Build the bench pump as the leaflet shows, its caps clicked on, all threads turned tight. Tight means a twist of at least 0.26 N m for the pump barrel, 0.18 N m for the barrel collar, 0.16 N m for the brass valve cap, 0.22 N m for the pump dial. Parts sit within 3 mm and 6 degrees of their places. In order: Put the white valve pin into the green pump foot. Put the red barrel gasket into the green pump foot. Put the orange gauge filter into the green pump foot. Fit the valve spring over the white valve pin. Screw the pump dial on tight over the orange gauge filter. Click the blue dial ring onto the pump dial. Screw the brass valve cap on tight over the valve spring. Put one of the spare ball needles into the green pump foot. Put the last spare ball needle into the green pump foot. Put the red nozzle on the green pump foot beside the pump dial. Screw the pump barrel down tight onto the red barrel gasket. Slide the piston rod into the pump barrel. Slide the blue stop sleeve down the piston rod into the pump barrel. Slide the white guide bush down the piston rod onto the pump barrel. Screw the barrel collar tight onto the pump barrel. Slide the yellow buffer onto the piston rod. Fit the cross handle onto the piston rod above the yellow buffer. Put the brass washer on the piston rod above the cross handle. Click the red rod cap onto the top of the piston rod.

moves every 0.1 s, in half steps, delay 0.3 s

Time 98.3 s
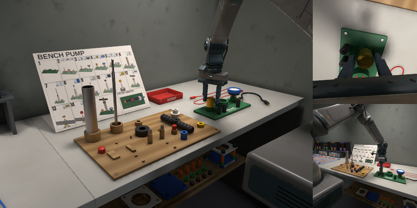C520 R556586488499600500413499549043e564466425

R500500500500382500500
R500500500500382500500
R500500500500382500500
R500500500499382498500
R500500500499382498500
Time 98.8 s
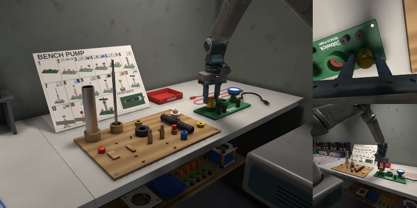C520 R556586488499600500414500449043e575464429

R500500500500382500500
R500500500500382500500
R499500498500382500500
R499500498500382500500
R500500500500390500500
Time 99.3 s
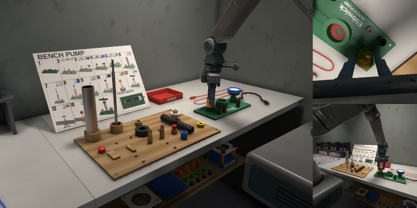C520 R556586489500600500501500400043e586465432

R500500500500428500500
R500500500
hold
hold
R500500500500500500479
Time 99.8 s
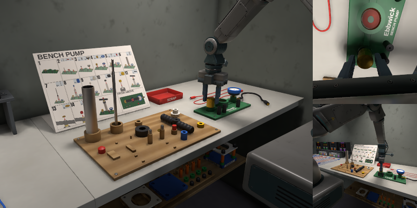C520 R556586488499600500581501441043e595467436

hold
hold
hold
R500500500500526500500
R500500500500570500500
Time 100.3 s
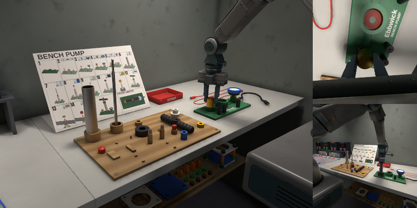C520 R556586488500600500582500443033e595467436

R500500500500604500500
R500500500500616500500
R500500500500618500500
R500500500500620500500
R500500500500620500500
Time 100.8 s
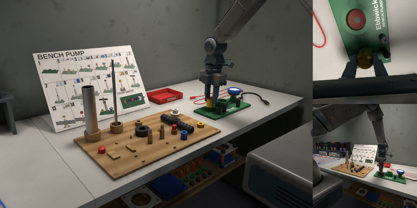C520 R556586488500600500543500410033e591466434

R500500500500618500500
R500500500500618500500
R500500500500618500500
R500500500500618500500
R500500500500618500500
